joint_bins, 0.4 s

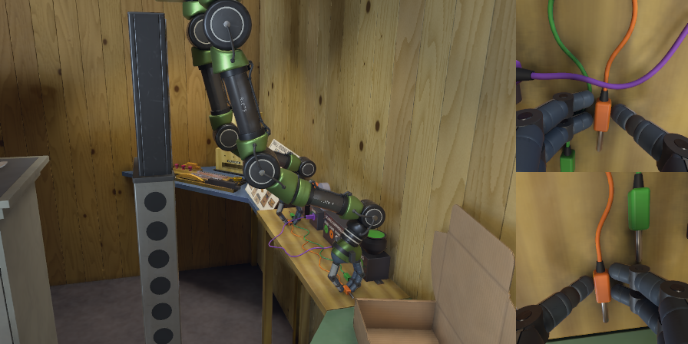R joints 12 8 65 -7 -108 -12, 421 -306 839, 7 0 -100, 100 0 7, 14, tips 0 -16 146, 12 15 147, -12 15 147. L joints -2 6 67 0 -109 0, 421 209 838, 7 0 -100, -100 4 -7, 16, tips 0 17 146, 12 -16 147, -12 -16 147. Torso joints 831. Base. Camera -124 -1314 1516, 25 93 -28, 97 -25 1

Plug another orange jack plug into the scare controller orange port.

128 128 128 128 128 128 0 128 137 123 128 121 125 128 121 125 128 128 128 128 128 128 0 128 124 127 128 131 127 128 131 127 128 128 128 128
